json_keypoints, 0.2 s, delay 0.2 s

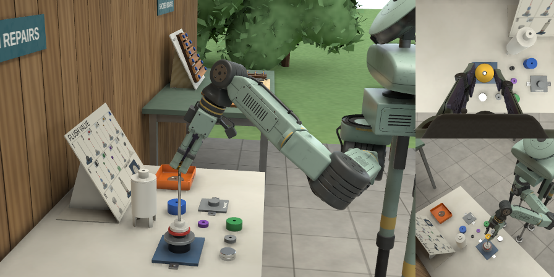R 696 144 257, 45 0 -89, 0 -100 0, 38. Base. Camera 496 1372 691, 11 -95 -29, -99 -12 2
{"arm": {"points": [642.0, 143.7, 364.5, 696.2, 172.9, 257.4, 696.1, 114.7, 257.4]}, "base": [0.0, 0.0, 0.000]}

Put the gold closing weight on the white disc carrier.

{"arm": {"points": [641.7, 143.5, 354.5, 695.7, 167.9, 247.4, 695.7, 119.6, 247.3]}, "base": [-0.1, -0.2, 0.000]}
